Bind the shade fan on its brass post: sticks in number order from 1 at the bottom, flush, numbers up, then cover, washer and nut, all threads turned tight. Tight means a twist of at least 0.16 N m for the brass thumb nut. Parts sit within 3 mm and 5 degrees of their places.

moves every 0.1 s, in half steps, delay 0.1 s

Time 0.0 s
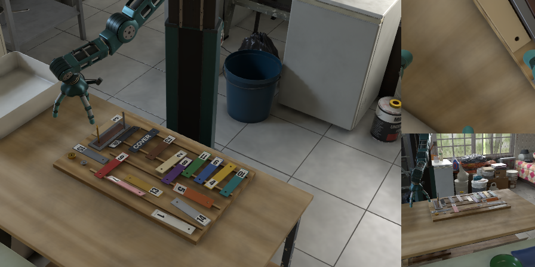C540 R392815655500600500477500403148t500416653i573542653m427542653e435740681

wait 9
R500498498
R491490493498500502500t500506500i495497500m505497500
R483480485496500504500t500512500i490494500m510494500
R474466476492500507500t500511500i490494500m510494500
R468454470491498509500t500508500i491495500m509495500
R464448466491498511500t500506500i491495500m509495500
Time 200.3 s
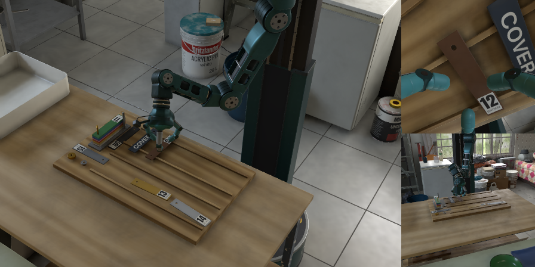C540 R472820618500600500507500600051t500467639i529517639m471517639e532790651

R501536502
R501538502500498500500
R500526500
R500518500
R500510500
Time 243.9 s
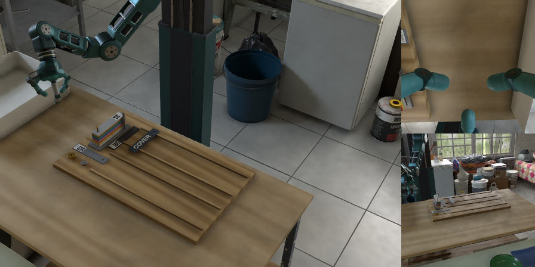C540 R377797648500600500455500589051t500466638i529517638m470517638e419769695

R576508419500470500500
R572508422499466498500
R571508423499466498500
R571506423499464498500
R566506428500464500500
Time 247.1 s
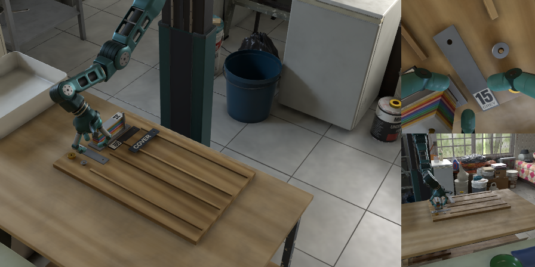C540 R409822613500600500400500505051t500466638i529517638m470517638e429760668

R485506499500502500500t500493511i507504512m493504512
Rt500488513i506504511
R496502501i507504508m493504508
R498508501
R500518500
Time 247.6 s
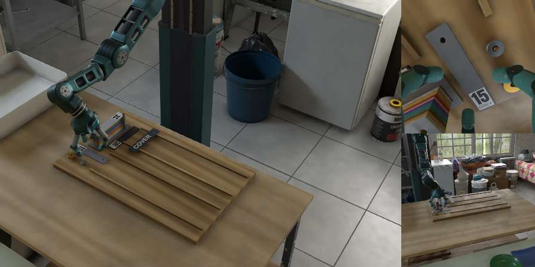C540 R407822613500600500400500506074t500454652i539523652m461522651e427758668

R500520500
R499514498
R495508493
R492502488
R491500486
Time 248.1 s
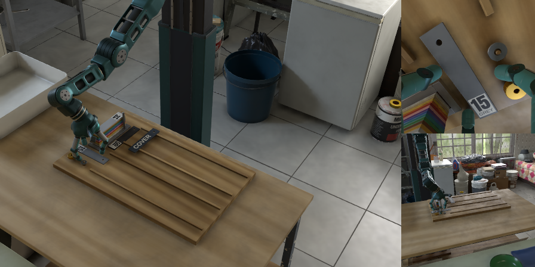C540 R407826612500600500400500506076t500453653i540523652m459523653e426753665

R492498488t500502500i497499498m503499499
R496496495t500508493i493496491m507496492e494482494
R501494502t500511488i490494486m510494486e509530514
R508492510t500509489i496498493m504497493
R511486513t500504494i497498494m503498493
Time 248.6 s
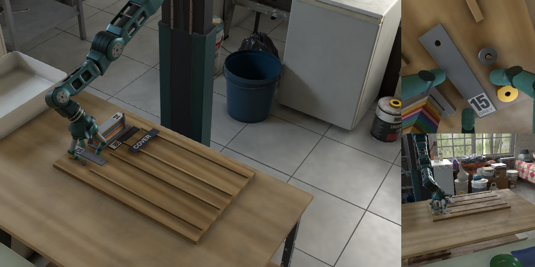C540 R405825611500600500400500506056t500463643i531518642m469518642e425752665

R510492511m502499497
Rt500500499
Rt500501501i498499499m502499499
Rt500502502i495497498m505497498
Rt500501499i501500501m499500500
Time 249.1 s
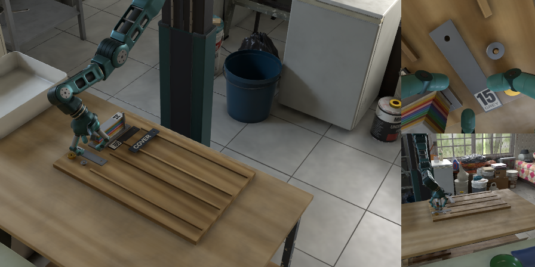C540 R407824612500600500400500506048t500466641i527516638m472516638e427757667

R500498500t500500498i502501501
R500500500
R501514497498498501500
R503528497498496501500
R503530497
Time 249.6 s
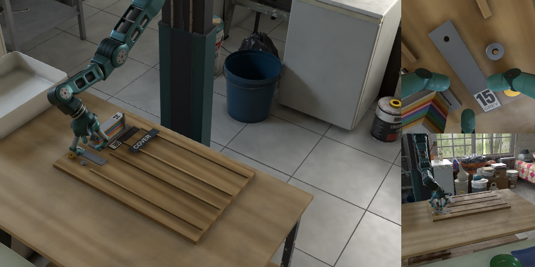C540 R407826612500600500400500505051t500467639i529517639m471517638e427756666

R501522497
R501516497
R500512500
R500506500
hold
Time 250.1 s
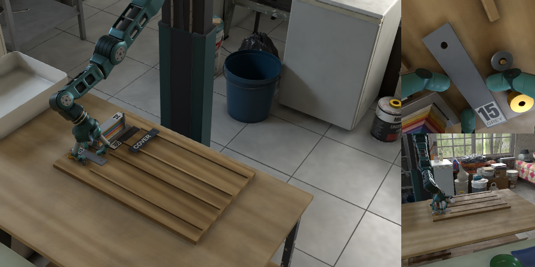C540 R408830612500600499400500504051t500467638i529517638m470517638e426752664

hold
Rt500503498i498499498m503498498
Rt500505498i496498498m505497498
hold
Ri496498500m504498500
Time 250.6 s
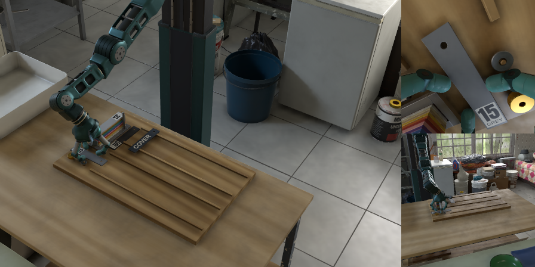C540 R407831612500600499400500504044t500470637i527515637m474515637e426753664

Ri499500500m504498500
Rt500497501i499499499m501499499
Rt500499501i496498498m504498498
R500502500t500499500i495497497m504498497
Rt500502499i493496498m506496498
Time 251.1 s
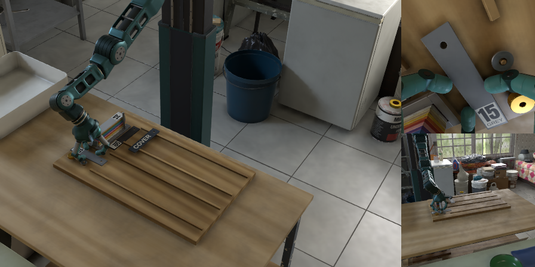C540 R407831612500600499400500504042t500470637i526515636m476514636e426753664

R500500500t500502498
R500498500
R499488498
R499480498m505497497
R500482500
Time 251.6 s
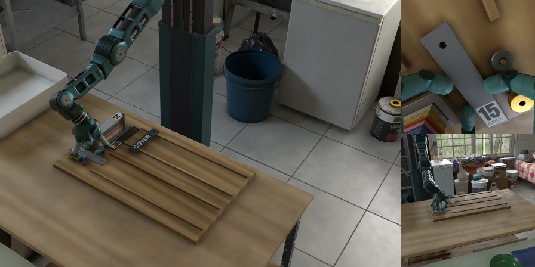C540 R407829612500600499400500504040t500471635i526515637m477513637e426754665

Ri494496497m503498498
Ri494497497m502499499
hold
R499498498
R500492500e497486497
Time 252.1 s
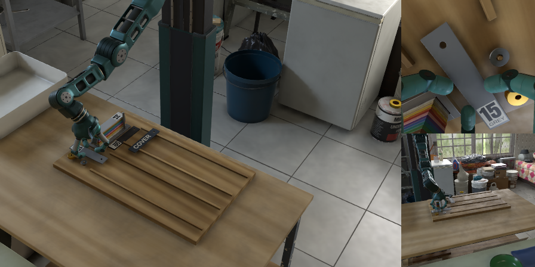C540 R407827612500600499400500504040t500471635i526515638m478513636e427756666

R500480500e497474497
R500466500e497462499
R501454502e499456498
R501444502e501456502
R500440500e501456502
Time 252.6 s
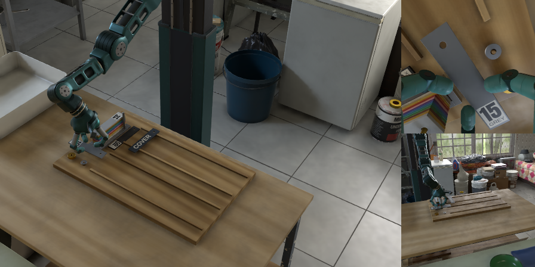C540 R407818612500600499400500504040t500471635i526515638m478513636e427746666

R500444500e501456502
R500450500e499452498
R501454502e499452498
R500452500e499450498
R500452500e499450498
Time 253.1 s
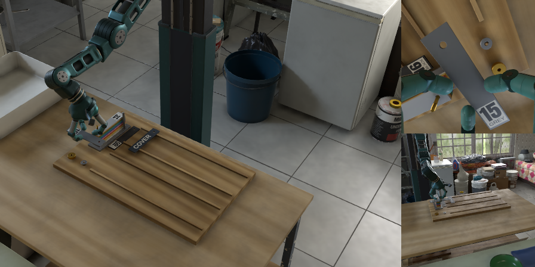C540 R407805612500600499400500504040t500471635i526515638m478513636e427735666

R500450500e499452498
R501452502e500452500
R503456501e499450498
R500468500e496444495
R500480500e495462493
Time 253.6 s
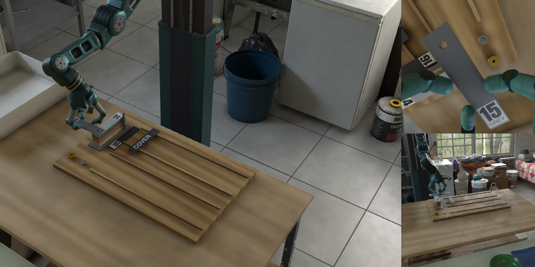C540 R407793612500600500400500504040t500471635i526515638m478513636e427722666

Re497486497
hold
hold
hold
hold
R506504504500522500500
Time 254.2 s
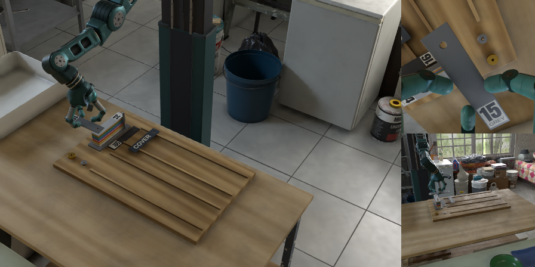C540 R407793612500600499400500504040t500471635i526515638m478513636e427720666

R511510509502546499500
R520516516502572499500
R524516519500588500500m503498499
R528522526498598501500i493496496m503498498
R529522524498602501500
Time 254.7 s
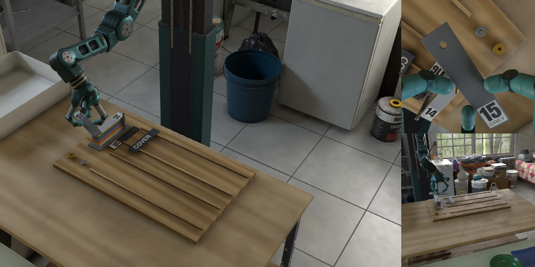C540 R411796615500600500416500555040t500471635i526515638m478513636e436741680

R529522524500604500500
R531522523500602500500
R538524529498594501500
R543524534498580501500
R544520536500550500500
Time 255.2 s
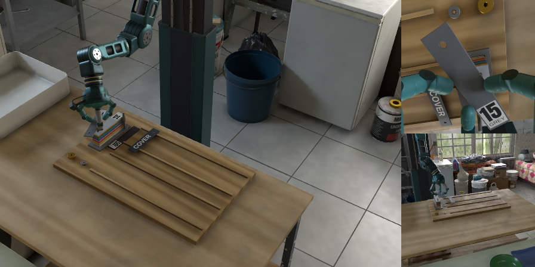C540 R420802622500600499488501599040t500471635i526515637m478513636e452755697

R540514530500520500500
R524508519
R509504507i494497497m502499499
hold
hold
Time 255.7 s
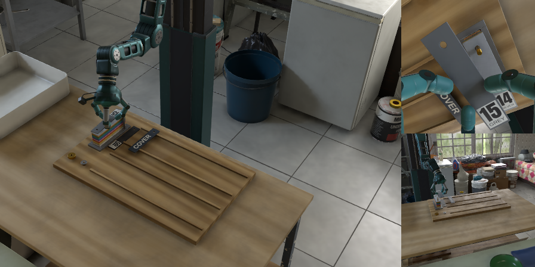C540 R426804627500600499504501600040t500471635i526515637m478513636e457758703

R496502525503502501500
R492504549503506501500
R491506554502506499500
R495504540
R496504520500502500500
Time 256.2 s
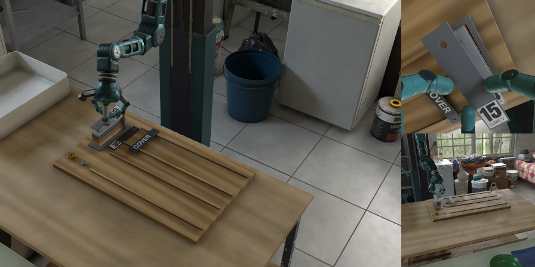C540 R425805635500600500506500600040t500471635i526515638m478513636e459760709

R498506505
R499512498
R502516499
R503512501
hold
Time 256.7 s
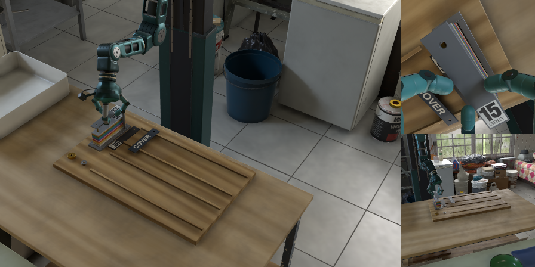C540 R425808637500600500507500600039t500472635i526515638m478513636e459760711

hold
hold
R499520498500502500500
R501538497t500500501
R502534499500502500500t500499501i496498498m500500501
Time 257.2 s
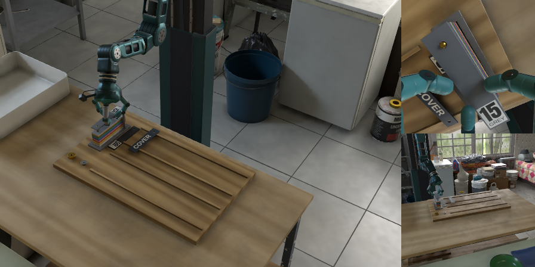C540 R425811637500600500508500600039t500472635i526515637m478513636e460760711

R500514500t500497502i501500500m496502502
R500504500t500496502i503502501m493504503
Rt500496502m493504502
Rm496502501
hold
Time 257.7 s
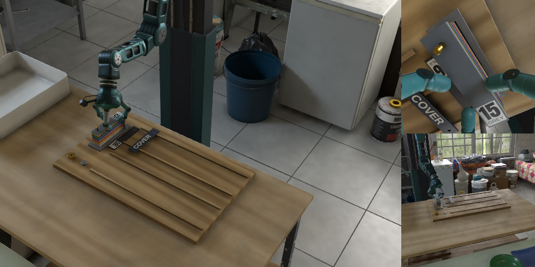C540 R425814637500600500509500600049t500467638i528516638m472516639e460760711

R500496500
R498474501
R500450500t500498502i502501503m498501503
R502426495500494500500t500494509i507504511m493504511
R509420490502484499500t500489513i508505511m492505511
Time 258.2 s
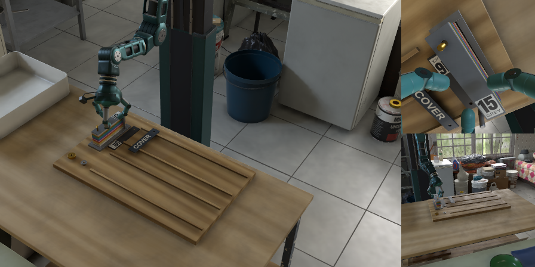C540 R425807637500600500508500600054t500465640i530518641m470518641e459760710

R515442482502472499500t500486510i514508509m486508509
R521478476502464499500t500485505i514508505m486508505
R522498471500462500500m490506502
R522500471499460498500
R522500473499460498500t500497500
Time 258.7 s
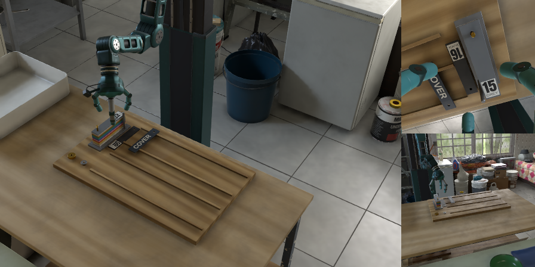C540 R429798631499600500481500598094t500446652i549528653m452528653e456758703

R522500473500460500500
R522500473500460500500
R522498471500460500500
R522500473499460498500
R522508473499462498500
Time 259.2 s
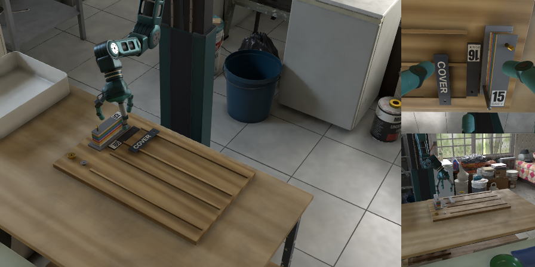C540 R435798624499600500448499585097t500444652i549528653m451528653e454755696

R516540480500472500500
R509570489500484500500
R503574497
R500556500
R501532502
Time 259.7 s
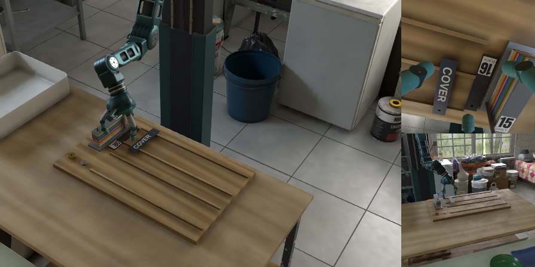C540 R438810620500600501434499575097t500444652i549529653m451528653e454754693

R501510502500500500500
R500500500
hold
R500502500499500498500
R500508500500500489500
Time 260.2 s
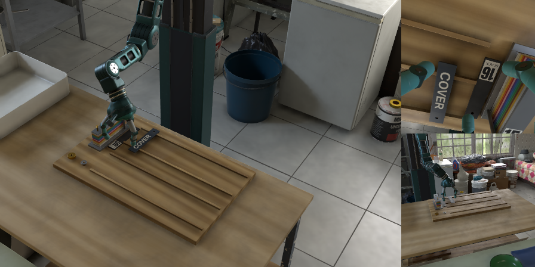C540 R438813620500600500433500575097t500444652i549529653m451528653e454754693

R498518501504500480500
R496524499506500475500
R496526499506500475500
R498528501503500484500
R501530502
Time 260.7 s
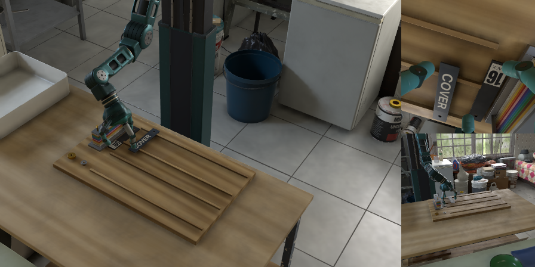C540 R438819620518598504434509575097t500444652i549529653m451528653e447750688

R503526501
R502518499500500500500
R500510500
R500506500
R503502501
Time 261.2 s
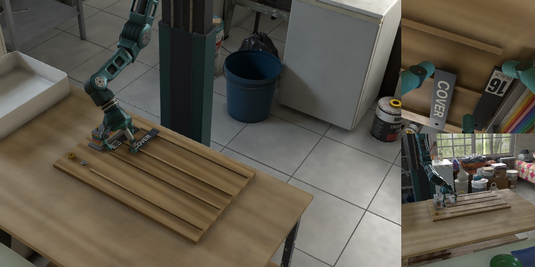C540 R438823621519598504434509575097t500444652i549529653m451528653e447749687

R508500504
R510500505
R511500507
R510500511
R509500514
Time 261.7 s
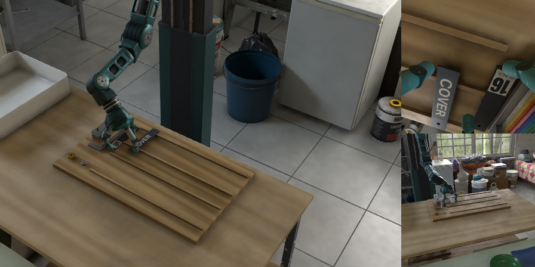C540 R441823622518598504434509575097t500444652i550529653m451528653e449751689

R506500511
hold
Ri499500499
hold
R500500500
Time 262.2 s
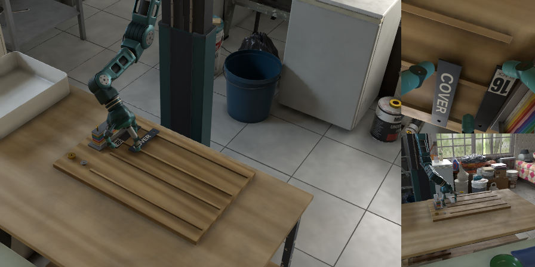C540 R441823623518598504434509575097t500443652i549528652m451528653e449752691

R504500505
R509500514i500500501
R514500523
R519500529
R520500533
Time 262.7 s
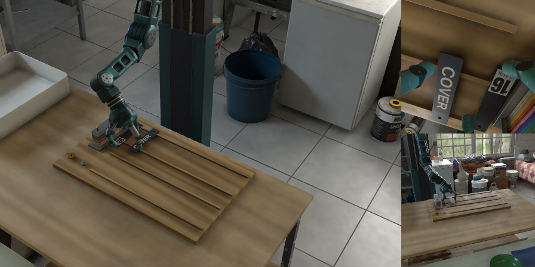C540 R444823627518598504434509575097t500443652i550529653m451528653e452754695

R520502533
R519502531
R519502529
R515500524
R510500516i500500499
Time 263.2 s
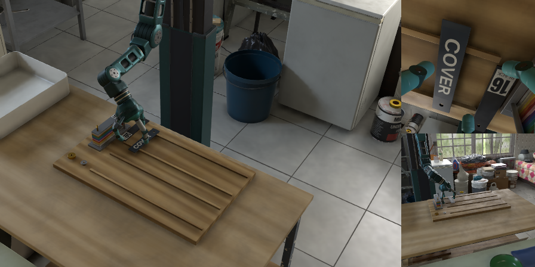C540 R449823635518598504434509575097t500443652i549528653m451528653e457758704

R504494505
R499488498
R501472496
R502462495
R503472497i500500501
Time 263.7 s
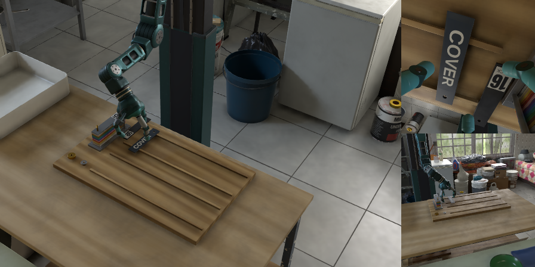C540 R449818635518598504434509575097t500443652i549528652m451528653e457758704

hold
hold
R500500500
R500496500
R500476500499500503500
R500452500498500507500
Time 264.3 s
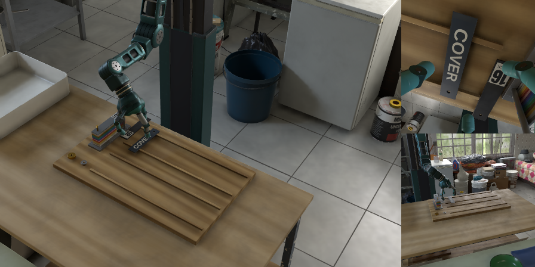C540 R450816635518598504434509575097t500443652i549528653m451528653e458758705

R503422501499502509500
R501410504500506511500t500502500i498499500m502499500
R500428513498518513500t500508500i493496500m507496500
R501460521501530515500t500512500i490494500m510494500
R503486527501536515500t500512497i490494498m510494497
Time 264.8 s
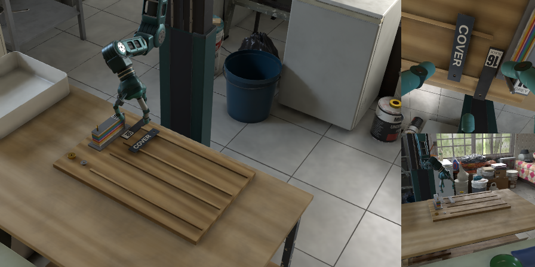C540 R449799637509600501440504580087t500449653i545526653m455526653e461760709

R500496525500536513500t500511492i490494492m510494492
R501500527500536511500t500511487i490494487m510494487
R498500526498538507500t500504494i496498493m504497493
R498500526499538504500t500503495i497498493m503498494
R498500526501538502500
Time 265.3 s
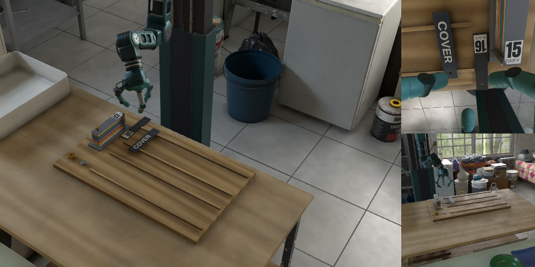C540 R449797643501600500469501595055t500464642i531518642m469518641e466762719

R499500528500538500500
R499506528500538500500t500501501i498499499m501499499
R500526525500534500500t500501503i495497498m505497498
R500550519501528502500t500500499i500500501m500500499
R500576513i501501501m499501501
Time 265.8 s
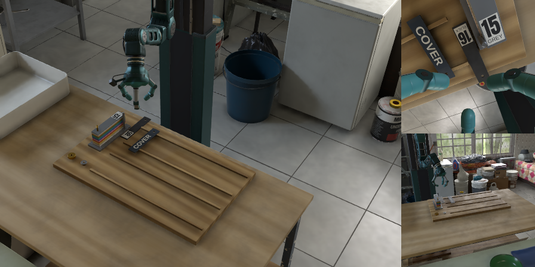C540 R449801650501600500501500600047t500466641i527515637m473516638e469762729

R499588504500506500500m498501501
R500578500t500500499
R500558500
R500530500
R501510502
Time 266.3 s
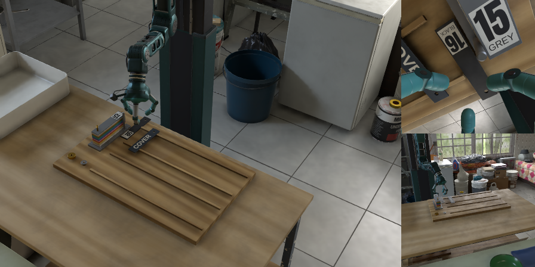C540 R449819651500600500506500600050t500466639i529517639m471517638e470762731

hold
hold
R500518500500498500500
R500536500
R498542501
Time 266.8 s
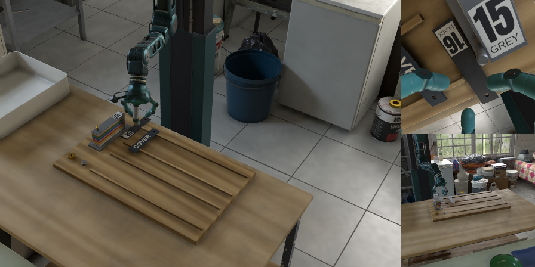C540 R449822651500600500505500600050t500466638i529517639m471517638e470762731

R498538501
R500530500
R500524500
R500518500
R500512500
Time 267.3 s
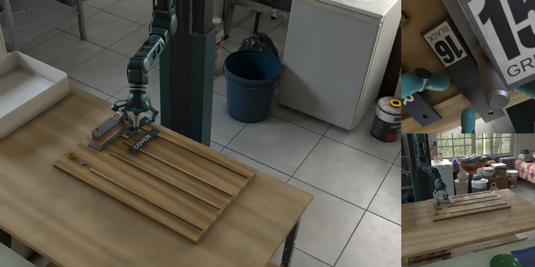C540 R449830651500600500505500600050t500466638i529517639m471517638e470762731

R500508500m499500500
hold
Rt500503499i498499499m502499499
Rt500505499i496498499m504498499
hold
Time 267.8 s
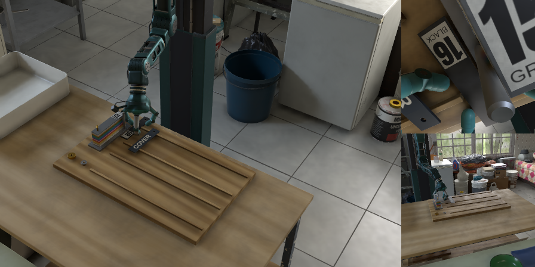C540 R449830651500600500505500600049t500468637i528516637m472516637e470762731

Ri496498499
Ri495497500m505497500
Ri499500500
Rt500501499i495497499m504497499
Rt500503498i493496497m507496497
hold
R501504502
R501498502
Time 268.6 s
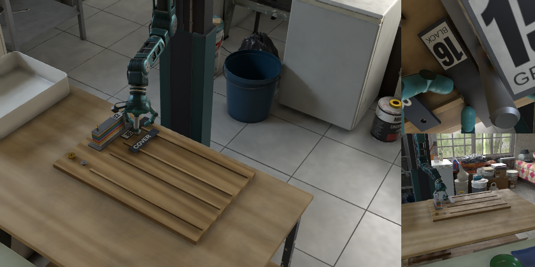C540 R449830651500600500505500600041t500471636i526515637m476514637e470762731

R501482502
R500460500
R499430498
R500410500i492495497
R502396499500498500500
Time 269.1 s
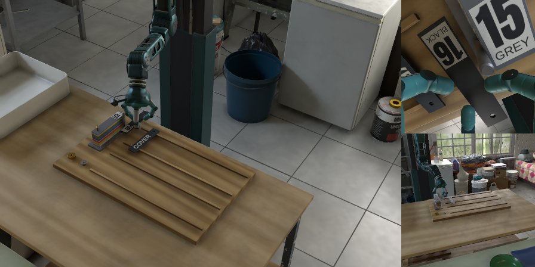C540 R449818651500600500505500600039t500472636i526515638m478513636e470762732

R509398490500494500500
R532436464502484499500
R557482438502474499500
R572516422502466499500
R574530419500464500500
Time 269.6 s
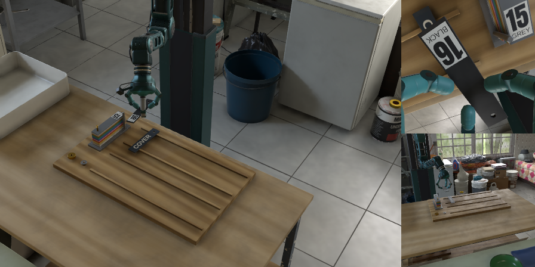C540 R459806641500600500489500599039t500473636i526515638m478513636e468762722

R574538419500464500500
R572542422499466498500
R565550431499470498500
R552558444497474499500
R532558465497482499500
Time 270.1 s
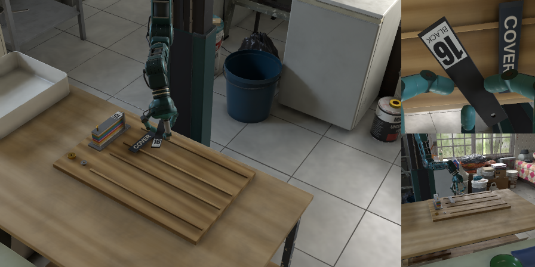C540 R476817622499600501461499592039t500473636i526515638m478513636e469759704

R516548484
R502528495
R500512500
hold
hold
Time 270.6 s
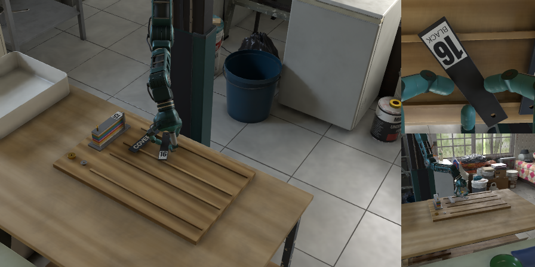C540 R478824620500600500458500591039t500473636i526515638m478513636e469758701

R500510500
R500520500
R500520500
R500514500
Rt500499500i495497497m501499499
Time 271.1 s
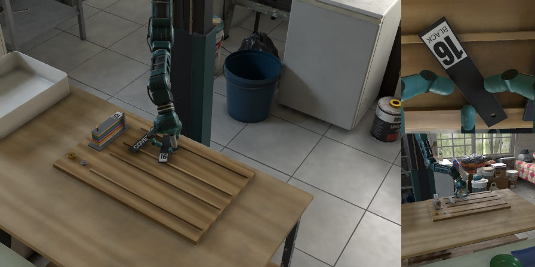C540 R478827620500600500458500591039t500473635i526515638m478513636e469758701

R500504500t500496502i499500499m496502501
Rt500494502i503502500m493504502
Rm493504503
Rt500497501i504502501m495503501
Rt500499501
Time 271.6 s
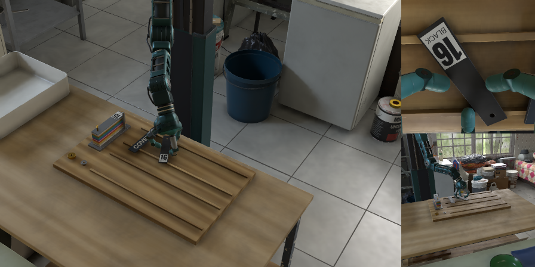C540 R478828620500600500458500591051t500467638i529517638m471517638e469758701

R500496500i501500500m499500500
R498478501
R498456501
R500430500
R500412500500498500500
